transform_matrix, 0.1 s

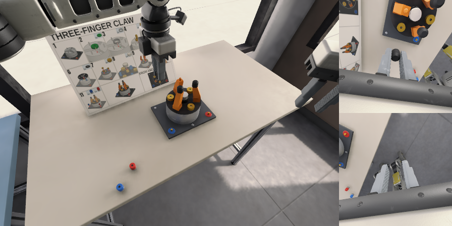R 339 -307 242, 0 0 -100, -37 -93 0, 28. L 499 31 200, -1 0 -100, -86 -50 1, 17. Base. Head 0 52. Camera 116 0 491, 62 0 -78, 0 -100 0
right matrix: 0.931 -0.365 0.001 0.339 -0.365 -0.931 0.004 -0.307 -0.001 -0.004 -1.000 0.242; gripper: 0.028
left matrix: 0.505 -0.863 -0.013 0.499 -0.863 -0.505 -0.001 0.031 -0.006 0.011 -1.000 0.200; gripper: 0.017
base: 0.000 0.000 0.000
head: -0.001 0.902

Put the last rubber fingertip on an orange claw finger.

right matrix: 0.931 -0.365 0.000 0.339 -0.365 -0.931 0.005 -0.307 -0.001 -0.004 -1.000 0.242
left matrix: 0.477 -0.879 -0.004 0.522 -0.879 -0.477 0.000 -0.012 -0.002 0.003 -1.000 0.200; gripper: 0.008
